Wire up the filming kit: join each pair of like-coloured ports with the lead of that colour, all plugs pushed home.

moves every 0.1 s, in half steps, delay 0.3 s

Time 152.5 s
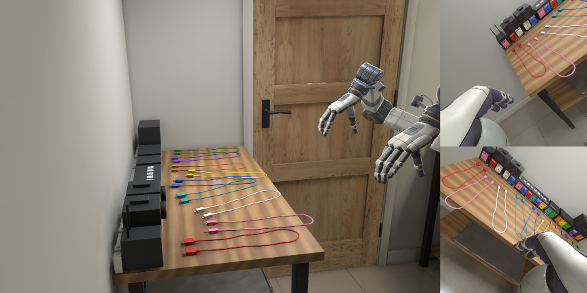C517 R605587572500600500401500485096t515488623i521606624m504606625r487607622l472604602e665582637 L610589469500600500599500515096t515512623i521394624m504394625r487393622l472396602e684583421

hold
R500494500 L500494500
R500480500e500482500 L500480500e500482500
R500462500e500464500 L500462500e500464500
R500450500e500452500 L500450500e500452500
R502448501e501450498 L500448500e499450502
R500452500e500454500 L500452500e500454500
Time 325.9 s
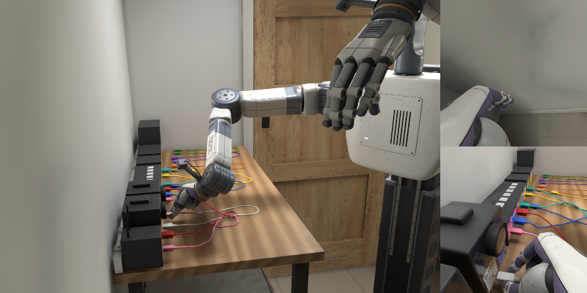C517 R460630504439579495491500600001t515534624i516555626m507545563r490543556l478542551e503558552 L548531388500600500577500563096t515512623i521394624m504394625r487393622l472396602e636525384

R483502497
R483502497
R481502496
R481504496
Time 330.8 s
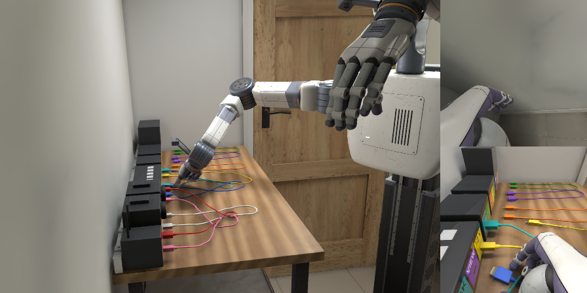C517 R456634574443582510519501598023t515517624i515566626m506543574r490541566l479539559e520556600 L549531387500600500577500563096t515512623i521394624m504394625r487393622l472396602e636525384

Rt500512499i502490497m500500498r500500498l500500499
Rt500513498i502490496m500500497r500500497l500500498
Rt500513498i501491497m500500497l500500497
Rt500512498i501492498m500500497r500500497
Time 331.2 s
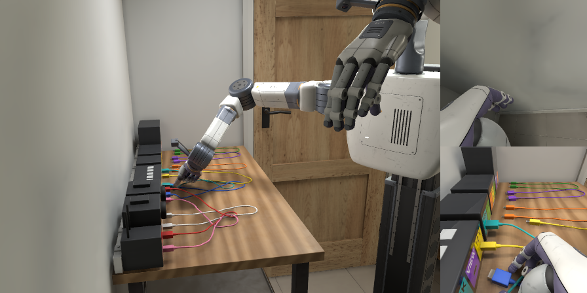C517 R455635574443581510519501598018t516519624i516560625m506543574r490541566l479539559e520556600 L548531387500600500577500563096t515512623i521394624m504394625r487393622l472396602e636525384

Rt500513497i501491497m500500497l501501498
Rt500514497i502489497m500500497r500501498
Rt500512497i501492497m500500499
Rt499505499i500503500m500500502r500500501l500500501
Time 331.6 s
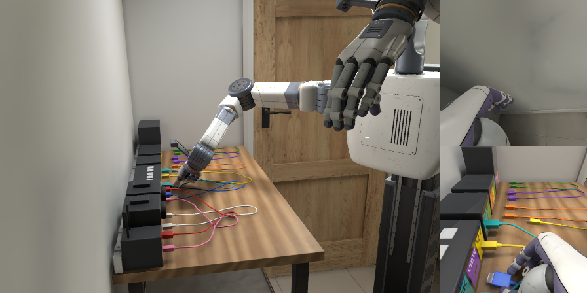C517 R455635574443582511519501598011t516524624i516556624m506544570r490540562l478539556e519556599 L548531387500600500577500564096t515512623i521394624m504394625r487393622l472396602e636525384

Rt499497500i499515500m500501503r499500502l500499503
Rt499494501i499518501m500501503l500498503
Rt498493501i499516501m500500502r500500502l500499503
Rt498494501i499508501m500500502r500500502
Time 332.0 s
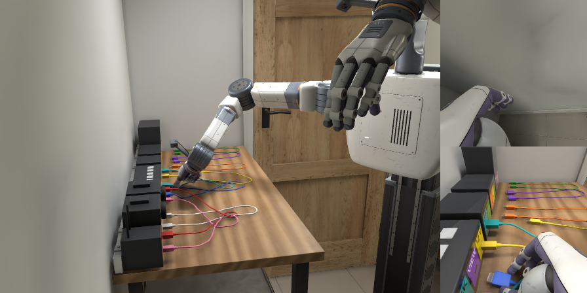C517 R455635574443582511519500598011t516525624i516558625m506544570r491541562l479540556e519556599 L548531387500600500577500563096t515512623i521394624m504394625r487393622l472396602e636525384

Rt498495500i500502500r500500502
Rt498495500m500499502
Rr500499501
Rt497496500
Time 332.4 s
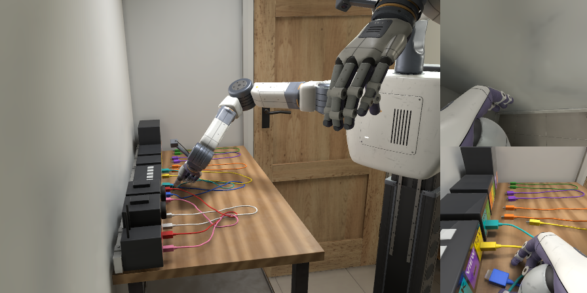C517 R455635575443582511520500598025t516520624i515576626m507544573r490541565l479539559e519556599 L548531388500600500577500563096t515512623i521394624m504394625r487393622l472396602e636525384

Rt497496500
hold
R498504496t497496501
R498500496
R499496497t497496501
R505488496t497496500
R510482495
R513478494
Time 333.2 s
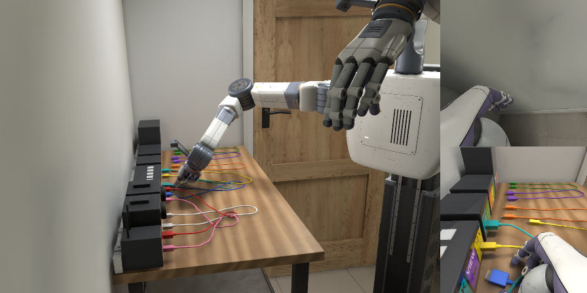C517 R455635575443582511520500598026t515519625i515575625m507543574r490540566l479539560e519556599 L548531388500600500577500563096t515512623i521394624m504394625r487393622l472396602e636525384

R511482497t501498500
R505490499
Rt502500500
Rt502502500
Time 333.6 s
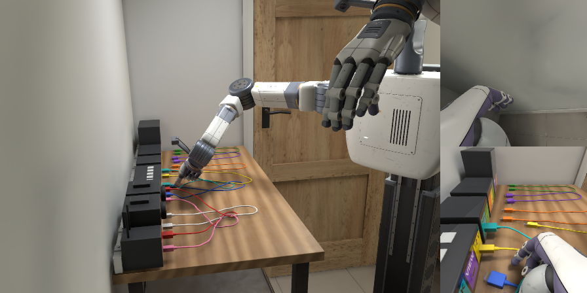C517 R456632574444582512520500598028t512516625i515575625m507543574r490540566l479539560e521556601 L547531388500600500577500563096t515512623i521394624m504394625r487393622l472396602e636525384

Rt502503500
R498500499t502506500i500495500
R485506498500498500500t501506500
R469516498498496499500t500505500i500495500
R471524499t500505500i500495500
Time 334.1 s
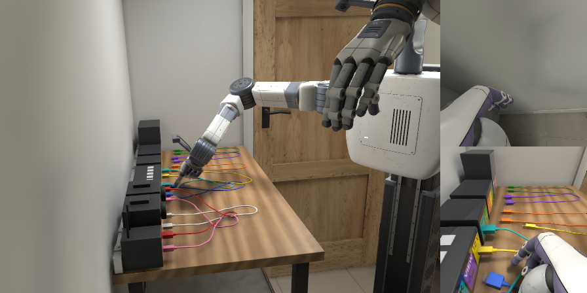C517 R457631574444582512520500598027t514517625i515575625m507543574r490540566l479539560e521555601 L547531388500600500577500563096t515512623i521394624m504394625r487393622l472396602e636525384

R486524501t500505500i500495500
R496518500t501504500i500495500
R496512500t500504500i500495500
R498508499t499504500i500495500
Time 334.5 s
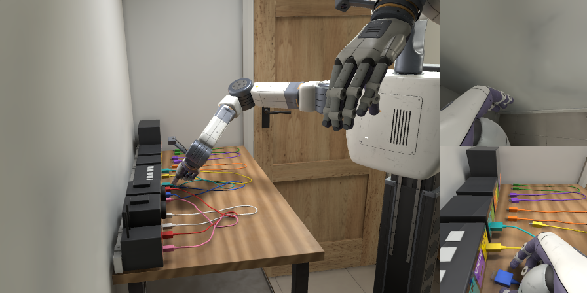C517 R453633574444582510518500598017t515525624i515569626m507543574r490540566l479539560e519556599 L548531388500600500577500563096t515512623i521394624m504394625r487393622l472396602e636525384

Rt499504500i500494500
R500504500t499504499i500494499
Rt501516495i503482494m500500498r500500498l500501498
Rt502527490i505472488m500500497r500500497l501500497
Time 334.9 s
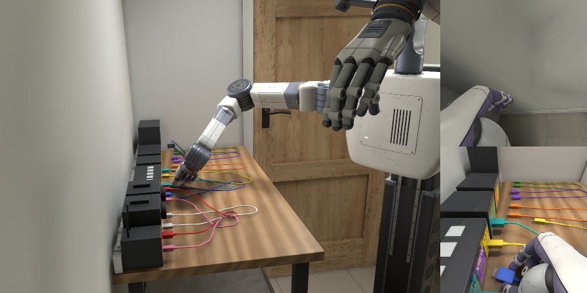C517 R452636574444582510518501598009t516530625i515564626m507543574r490540566l479539560e519557598 L548531388500600500577500563096t515512623i521394624m504394625r487393622l472396602e636525384

Rt503531488i506469486m500500497l501500497
Rm500500497r500500497l501501497
Rm500500497r500500497l501501498
Rm500500497l500500498
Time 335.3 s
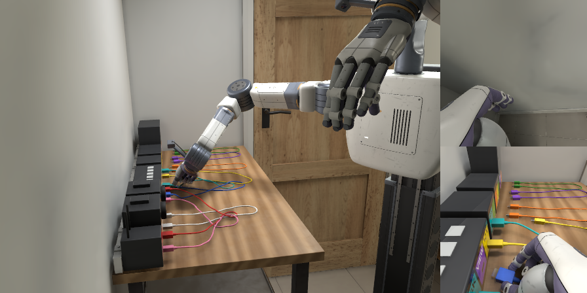C517 R452636574444582510518500598006t516532624i516562626m507543573r490540564l479539558e518557598 L548531388500600500577500563096t515512623i521394624m504394625r487393622l472396602e636525384

R506502501m500500497r500500497l500500498
R520496505
R534482506m500500497r500501497l500501498
R538458502500496500500t502528489i505472488m500500497l500501498
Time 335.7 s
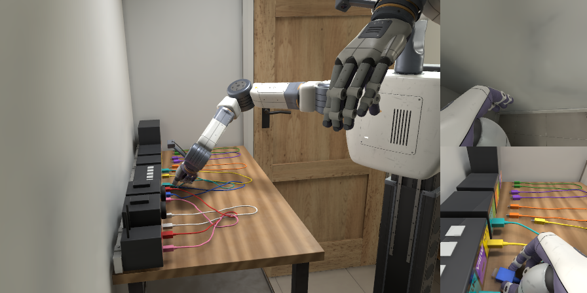C517 R452636574444582510518500598006t516532625i515561626m507544569r490540561l479540555e518557598 L548531388500600500577500563096t515512623i521394624m504394625r487393622l472396602e636525384

R535440484500492500500t501520493i504480493m500500497r500501498
R527436455500490500500t500515495i502485495m500500497r500501498l500501498
R518448424500488500500t501518494i502481493m500501498
R514472399502484501500t501516495i501482494r499501499e464490455 Le499500502
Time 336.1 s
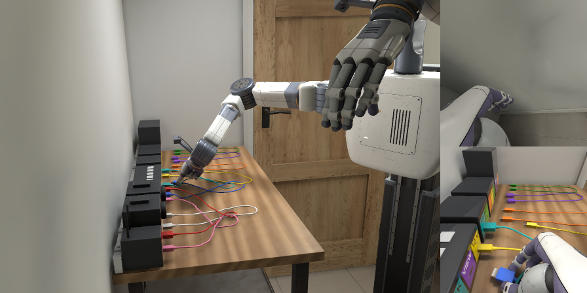C517 R458630574444582509516500599006t516532625i516562626m507544565r490541558l478541552e522556602 L547531388500600500577500563096t515512623i521394624m504394625r487393622l472396602e636525384

R514492387502482501500t502520494i503480493r499502500e452490436
R516500384500482500500t502522492i504477491e449492425
R519502383498482499500t504525490i505474489r500501500e452496422
R518502385500484500500t504527489i505471487
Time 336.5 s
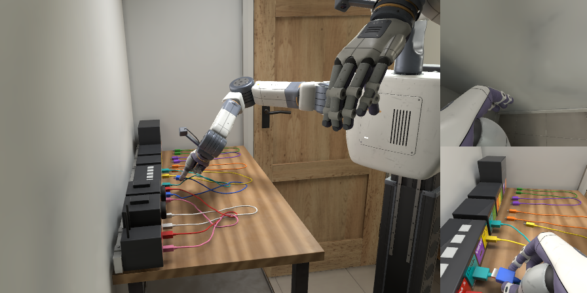C517 R462622558443582504507500600007t515532625i515562626m507545563r490542556l478542551e520554601 L548531388500600500577500564096t515512623i521394624m504394625r487393622l472396602e636525384

R514504387500484500500t505530488i506469486
R508510395498486499500t504523492i505475490
R496516409498490499500t503515496i501483494m500501499r500501499
R483526436500494500500t503514496i503484495
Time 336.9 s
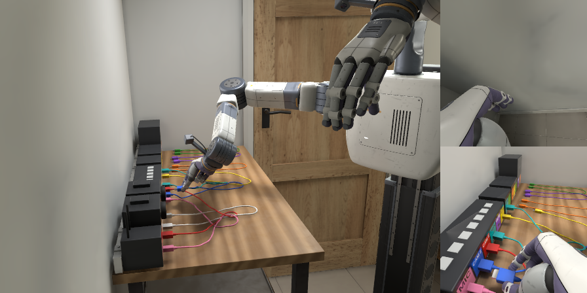C517 R466622534442582497495500600006t514533624i516562626m507545563r490543556l478542550e511553585 L548531388500600500577500563096t515512623i521394624m504394625r487393622l472396602e636525384

R475530459500496500500
R475526480
R482518491
hold
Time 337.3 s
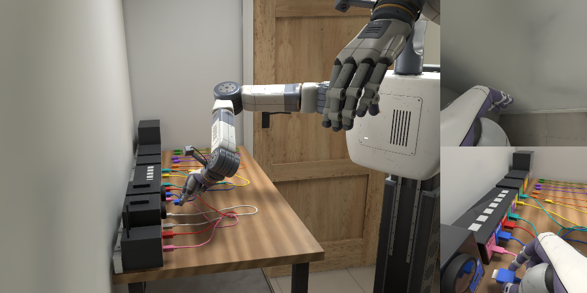C517 R464626517443582493488500599007t514532625i515562626m507545562r490544555l478542550e505555569 L548531387500600500577500563096t515512623i521394624m504394625r487393622l472396602e636525384

hold
hold
R491500499498506499500
R483500501496510500500
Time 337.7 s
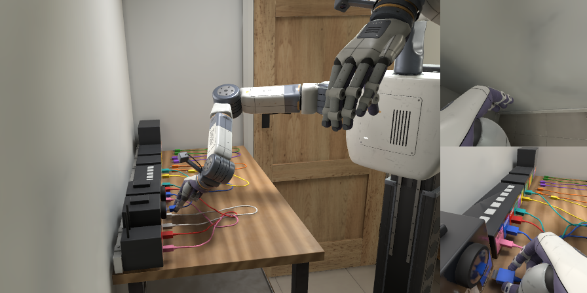C517 R461629515443582493488500599007t514532625i516562626m507546562r490544555l478542550e504557565 L547531388500600500577500563096t515512623i521394624m504394625r487393622l472396602e636525384

R484500500
R488500500498502499500
R494498499
R497496498t504515496m500500501
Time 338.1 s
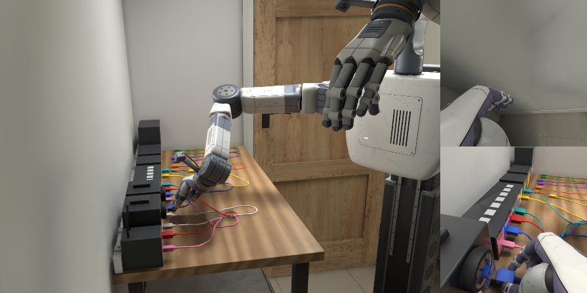C517 R459629516443582494492502600007t514532625i516562626m507546562r490544555l478542550e504557564 L548531388500600500577500563096t515512623i521394624m504394625r487393622l472396602e636525384

R497500501
R497504501
R496504500
R494500499
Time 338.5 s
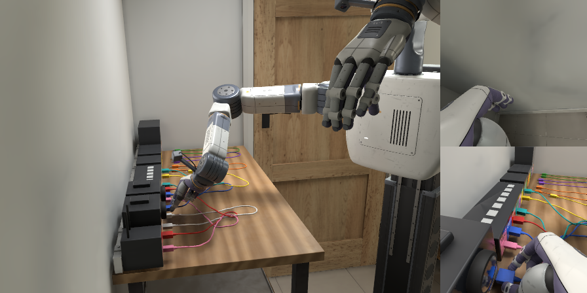C517 R458629515443582493492502600007t515532625i516562626m507546562r490544555l478542550e504557564 L548531388500600500577500563096t515512623i521394624m504394625r487393622l472396602e636525384

Rt504517495i502483494
R493500500t505520493i503480492
R493502500t505523492i504477491
Rt506526490i505475490
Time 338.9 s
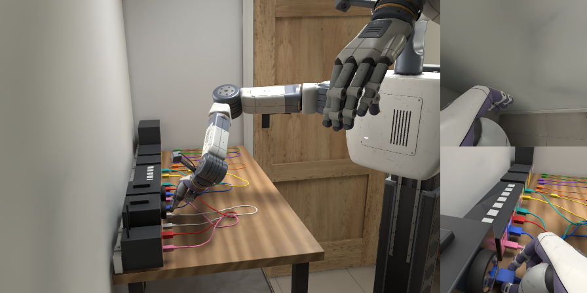C517 R458629515444582493492502600007t514532625i516562626m507546563r490544555l478542550e504557564 L548531388500600500577500563096t515512623i521394624m504394625r487393622l472396602e636525384

Rt506528489i504472488
Rt507531487i506470486
Rt507530487i506470486
R494502499
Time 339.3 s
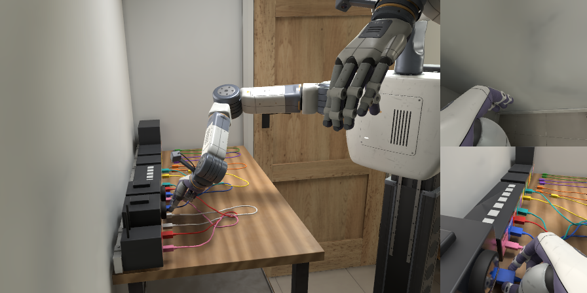C517 R457629515444582493492502600007t514532625i515562626m507546563r490544555l478542550e504557564 L548531388500600500577500563096t515512623i521394624m504394625r487393622l472396602e636525384

R492502498
R489502498
R488502497
R485502498
R485504498
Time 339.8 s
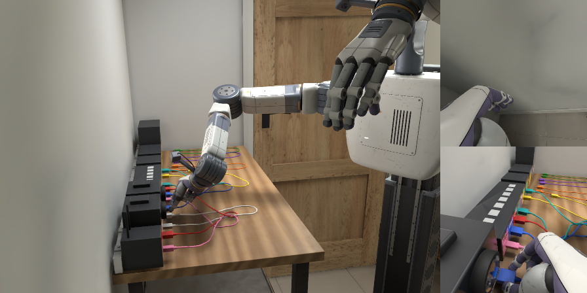C517 R457629515444582493492502600006t514533624i515562626m507546563r490544555l478542550e504557564 L548531388500600500577500563096t515512623i521394624m504394625r487393622l472396602e636525384

R486504496
R484504495
R483504494
R481504496
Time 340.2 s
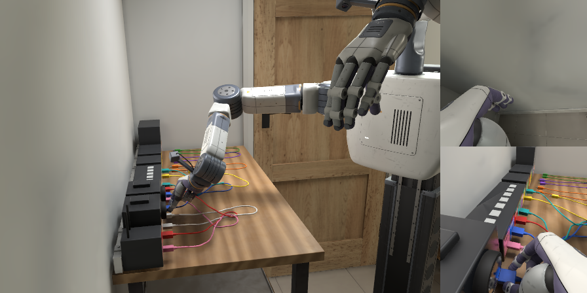C517 R456629515444582494492502600006t512533624i515562626m507546563r490544555l478542550e504557563 L548531388500600500577500563096t515512623i521394624m504394625r487393622l472396602e636525384

R483504494t511528488
hold
R489504496
R492504498
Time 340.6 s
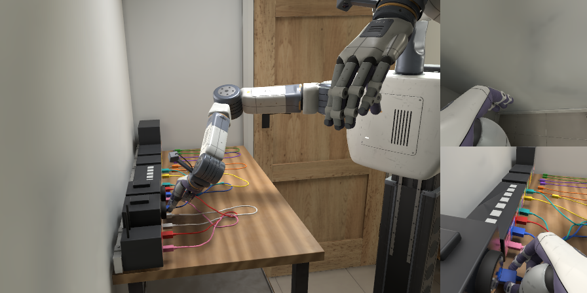C517 R455629515444582494492502600006t512534624i515563626m507546563r490544555l478542550e504557563 L548531388500600500577500563096t515512623i521394624m504394625r487393622l472396602e636525384

R494504499
hold
R494502499
hold
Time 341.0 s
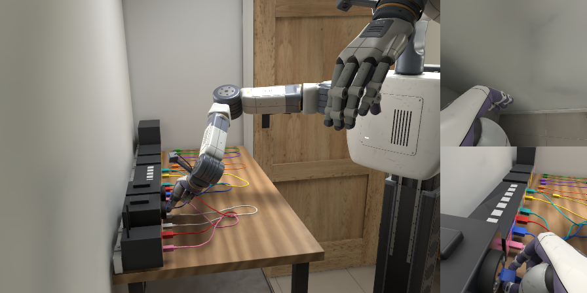C517 R456629514444582494492502600006t514533624i515562626m507546563r490544555l478542550e504557563 L548531388500600500577500563096t515512623i521394624m504394625r487393622l472396602e636525384

hold
Rt504515495i503484495
Rt499500500i500499500
Rt500498500i500502500
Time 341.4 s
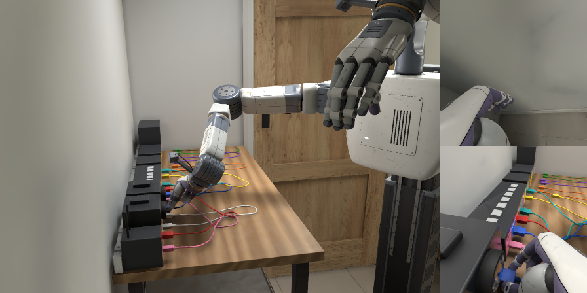C517 R456629514444582494492502600006t515533624i515563626m507546563r490544555l478542550e504557563 L548531388500600500577500563096t515512623i521394624m504394625r487393622l472396602e636525384

Rt500496500i499504500
Rt501494500i500505499m500500502r500499502l500499501
Rt501494500m500498507r500497504l500499503
Rt501497500i500502499m500499504r500497505l501498506
Rm499499507r500498507l501499504
R502500501i500499500m499500502
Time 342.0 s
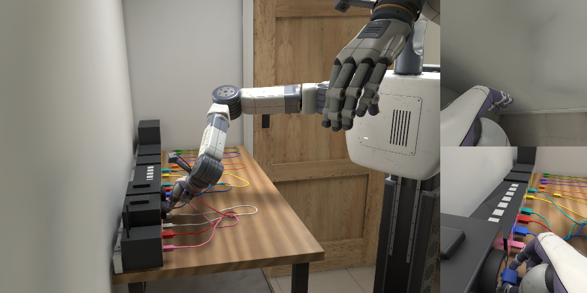C517 R455630514443582493492502600013t514529624i515567626m507546563r490543556l478541550e504557563 L547531388500600500577500563096t515512623i521394624m504394625r487393622l472396602e636525384

Rm500500502r500500504l500500502
Rm500500502r500500502
R503500499r500500502
R509502501500498507500l500500502
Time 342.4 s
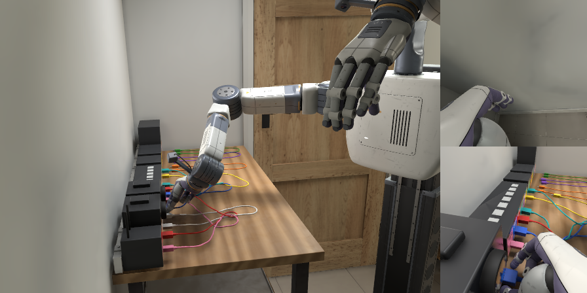C517 R455629514443582493492502600016t515525624i515569625m506544570r490540563l479540556e504557563 L548531388500600500577500563096t515512623i521394624m504394625r487393622l472396602e636525384

R519504504499494521500m500500502e500500500
R526508507500492531500m500500502e501504503
R529506506500492535500l501500501
R523506505500494528500
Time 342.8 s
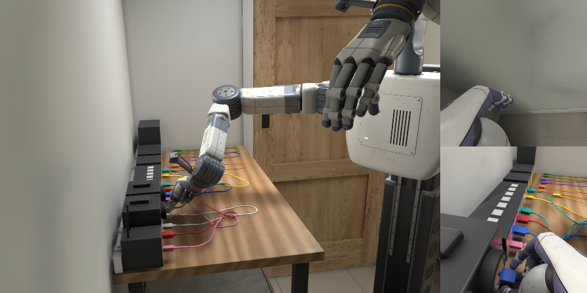C517 R456629514442581493491502600016t515525624i515568625m506544572r490540566l478540558e504557563 L548531388500600500577500563096t515512623i521394624m504394625r487393622l472396602e636525384

R511502502498496515500
hold
hold
Rt500505500i500496500
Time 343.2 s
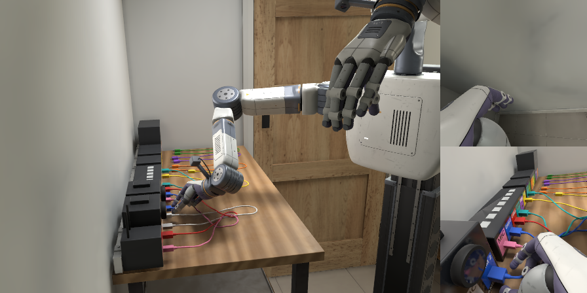C517 R460630515427567490486500599015t515525624i515568625m506543574r490540566l479539559e504559563 L548531388500600500577500563096t515512623i521394624m504394625r487393622l472396602e636525384

hold
Ri500495500
Rt499504500i500495500
Ri500495500
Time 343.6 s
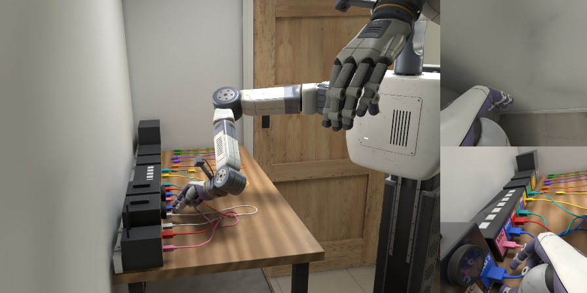C517 R460630515425566489485500599011t515529624i515566625m506543574r490540566l479540559e504559564 L548531388500600500577500563096t515512623i521394624m504394625r487393622l472396602e636525384

R498500499t500504500i501495500
Rt500504500i500495500
R498500499t500504500i500495500
Rt500504500i500495500
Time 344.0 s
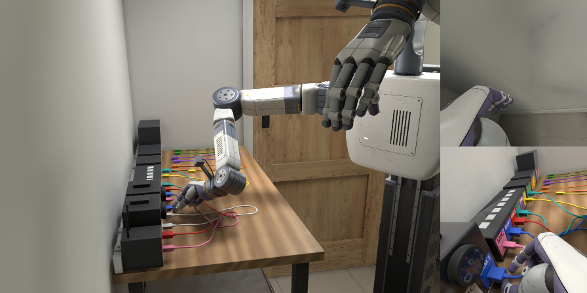C517 R460630515425566489485500599005t515532624i515561625m506543574r490540566l479540559e504559564 L548531388500600500577500563096t515512623i521394624m504394625r487393622l472396602e636525384

R498500499t500504500i501494500
R497498498t500504500i500499500
R492498498t500501500i500496499
R488500497t501510497i502486496m500500499r500500499l500500499
